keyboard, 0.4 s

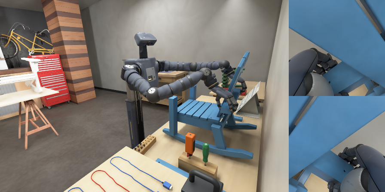R 424 339 738, 1 100 -2, 78 -2 -63, 44, tips 15 31 124, 21 89 125, 4 90 125, -13 91 122, -28 88 109. L 675 338 1030, -1 100 1, -77 -1 64, 44, tips 15 -18 124, 21 -76 126, 4 -76 125, -12 -76 122, -27 -85 110. Base. Camera 664, -2 30 95, 100 7 0

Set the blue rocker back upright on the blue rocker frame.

R> r1 w2 e1 x15 L> d4 r2 s1 e1 x14
